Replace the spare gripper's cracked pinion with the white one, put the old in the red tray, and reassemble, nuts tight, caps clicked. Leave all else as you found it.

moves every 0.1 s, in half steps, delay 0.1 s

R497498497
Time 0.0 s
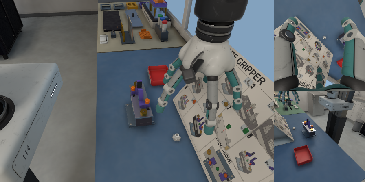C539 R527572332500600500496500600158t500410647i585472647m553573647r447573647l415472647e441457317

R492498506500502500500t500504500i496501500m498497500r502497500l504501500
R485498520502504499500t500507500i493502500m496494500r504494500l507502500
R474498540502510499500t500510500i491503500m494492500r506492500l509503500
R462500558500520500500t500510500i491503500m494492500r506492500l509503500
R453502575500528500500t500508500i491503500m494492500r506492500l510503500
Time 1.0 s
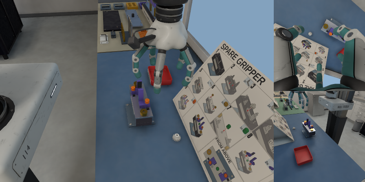C539 R509574364500600500536500593114t500432647i560481647m537551647r463551647l440481647e433456323

R460516565501524502500t500508500i489503500m493491500r507491500l511503500
R470518548502516499500t500508500i489504500m493491500r507491500l511503500
R481520527502510499500t500508500i489504500m493491500r507491500l511504500
R491524508t500508500i489504500m493491500r507491500l511504500
R497520500t500509500i489503500m493491500r507491500l511504500
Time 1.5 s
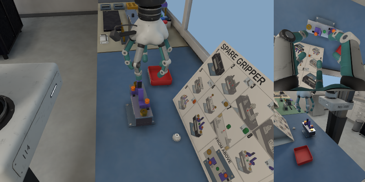C539 R503580376501600500549500587082t500445647i544486647m527537647r473537647l456486647e435457327

Rt500510500i489503500m493490500r507490500l511503500
Rt500511500i489503500m493490500r507490500l511503500
Rt500511499i489504499m493490499r507490499l511504499
Rt500511499i489504499m493490499r507491499l511504499
Rt500511500i489504500m493491500r507491500l511504500
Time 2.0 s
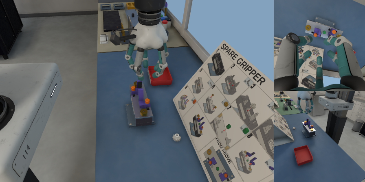C539 R502581376500600500549500587048t500461646i527491647m516523647r484523647l473491647e436457328

Rt500511500i490503500m497496500r504494500l510503500
R499496496t500511500i495502500m497496500r503496500l505501500
Rt500511500i496501500m498496500r502496500l504501500
R497498497t500506500i498501499m499498499r501498499l502501499
Rt500510495i483505491m490486491r511485491l517506491
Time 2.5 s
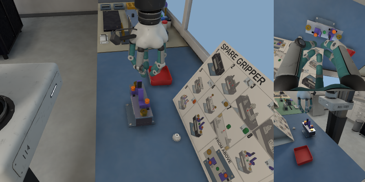C539 R503581375500600500549500587025t500478647i518494647m512516647r488516647l482494647e435457328

Rt500501500i499500500m499499500r501499500l501500500
R497500497500496500500t500500501i505499502m502503502r497504502l495498502
R499504496500484500500
R501512492500468500500
R501518489500446500500
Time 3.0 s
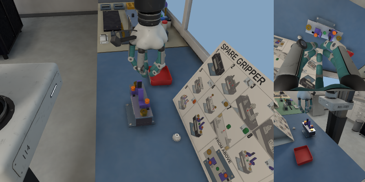C539 R503582375500600500538500593023t500480646i518494647m511515646r488516647l481494647e436457328

R501520489500428500500
R499522490500416500500
R498522488500408500500
R500522487500406500500
R500522487500408500500
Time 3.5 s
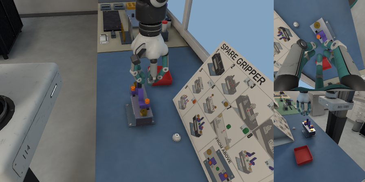C539 R503588372500600500462500593024t500480647i519494647m511516646r488516647l481493647e439458329

R500520487500418500500
R499518490500430500500
R501514492502448499500
R499512493502466499500
R498506494500484500500
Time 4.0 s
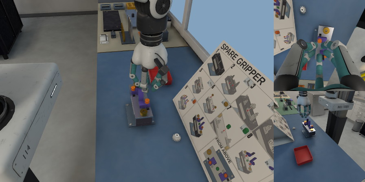C539 R504593370500600501418500558024t500480647i519494647m511516646r488516647l481493647e442459330

hold
hold
R499514498i500499500
R497528500
R497536500
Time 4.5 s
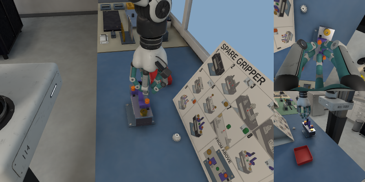C539 R503597370500600500417500556024t500480647i519494647m511516646r488516647l481493647e444461332

R497538500
R499538498
R499536498
R497528497
R497520497
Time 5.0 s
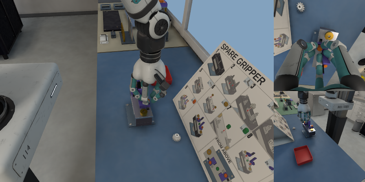C539 R503607370499600500417500556024t500480647i519493647m511516646r488516647l481493647e450464336

hold
hold
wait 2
Rt500502500i498501500m499499500r501498500l502501500
Rt500505500i495502500m497496500r503496500l505502500
Rl505502500
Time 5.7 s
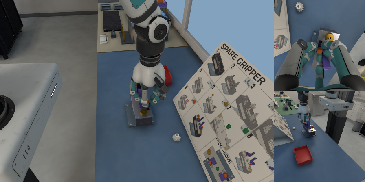C539 R503608370500600500417500556023t500481647i518494647m511515647r488516647l482494647e451465336

Rt500505500i495502500m497496500r504496500l506502500
Rt500505500i495502500m497496500r504495500l506502500
Rt500505500i495502499m500500499r501499499l504501499
Rt500504498i493502496m495494496r505494496l507502496
Rt500512492i481506487m487483487r513483487l520506487
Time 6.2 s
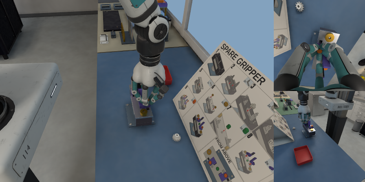C539 R503608370500600500417500556014t500487647i513496648m510513647r491513648l487496648e451465336

Rt500520486i471509478m481474478r519474477l529510477
Rt500522484i469511474m480472474r520472473l532511473
hold
R499498496500500497500m479474475
R498496494501500494500t500518488i473511479m480477478r518475478l528511478
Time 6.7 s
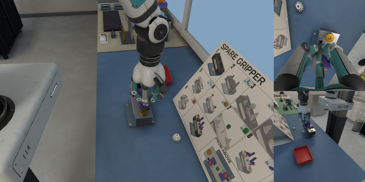C539 R503608370500600500417500556010t500489645i511496646m509510646r492511647l489496646e451465336

R498494494501500494500t500514491i479509485m483482484r515480484l523509484
R499494493501500494500r515479483
R499490493
R499486496l523509483
R499482498
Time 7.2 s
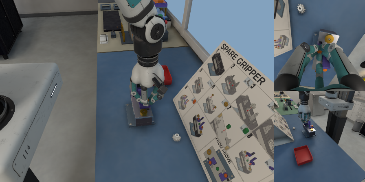C539 R503607369504600500417503556010t500488646i511496646m509511646r491511647l488496647e449463335

R499480498
R497478497t500517489i476510482m482479481r517477480l526510480
R497480497t500515490i478510483m483480482r517478481l525510481
R499482498t500517488i475511480m481478479r518475478l527511478
R499486498t500519486i472510477m480475476r521474474l530512475
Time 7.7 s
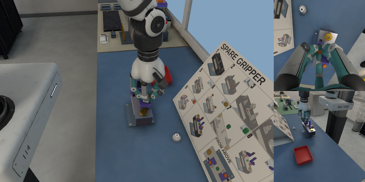C539 R503602369504600500417503556010t500489645i511497646m508511646r491511647l488496647e446461333

R499492498t500520486i471510476m480473475r522473473l531512474
Rm480473474r523474472l531513474
Ri471508476m481472474r524475473l530514474
hold
Rt500517489i473507480m483475478r523477476l527514477
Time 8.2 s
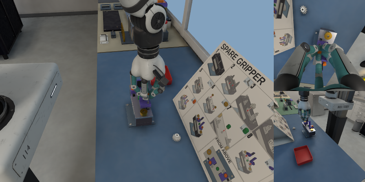C539 R503601369504600500417503556010t500489645i511498645m507512646r490510647l488495646e445461333

R502496496501500504500t500514491i477506484m485478482r520480480l524513481
R506492492501500507500t500512493i480505487m487481485r519483484l521512485
R509488489499500506500t500510494i482505489m488483487r517484486l518511487
R511484491t500509495i484504490m488484488r516486487l517510488
R509478492t500509495i485505490m488486489r515486488l516509489
